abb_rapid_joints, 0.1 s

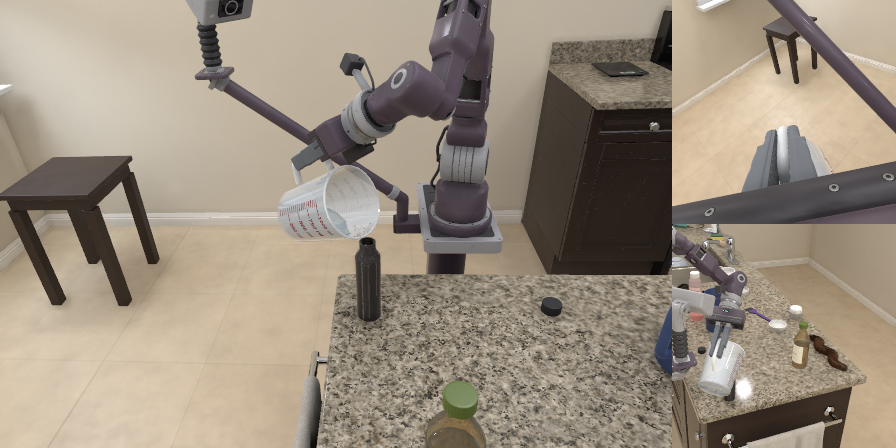R joints 15 5 -5 128 -54 76 -46, 241 -288 1185, -48 -66 -58, -81 58 0, 12. Camera 974 -159 1503, -85 -10 -52, -8 100 -6
MoveAbsJ [15.2,5.1,-4.6,128.3,-53.5,76.3,-46.4], vmax, fine, tool0;
g_MoveTo 11.7;

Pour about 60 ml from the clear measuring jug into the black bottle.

MoveAbsJ [16.6,4.0,-5.5,127.2,-52.4,74.3,-49.5], vmax, fine, tool0;
g_MoveTo 0.5;
